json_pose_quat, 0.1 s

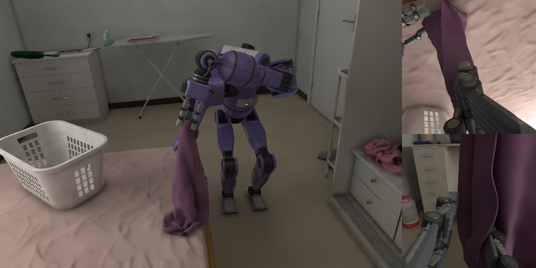R 577 -311 627, 97 23 -7, 21 -95 -23, 37. L 622 -338 910, 16 -38 -91, 99 0 17, 0. Camera 1687 -349 1375, -90 5 -43, 9 99 -7
{"right": {"position": [0.577, -0.311, 0.627], "rotation": [0.159, -0.731, 0.002, -0.664], "gripper": 0.037}, "left": {"position": [0.622, -0.338, 0.910], "rotation": [0.195, 0.702, 0.681, -0.076], "gripper": 0.000}}

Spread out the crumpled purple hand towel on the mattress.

{"right": {"position": [0.579, -0.314, 0.629], "rotation": [0.158, -0.731, 0.003, -0.664], "gripper": 0.002}, "left": {"position": [0.621, -0.338, 0.911]}}
